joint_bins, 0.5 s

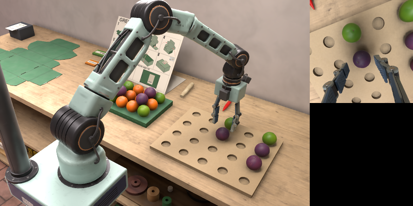R joints 8 44 -21 85 18 55 -29, 555 -215 92, 0 1 -100, -11 -99 -1, 67. Torso joints 354. Base. Camera -401 -537 842, 69 46 -56, 56 -83 0

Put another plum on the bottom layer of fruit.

131 138 132 132 131 114 125 123 128 128 128 128
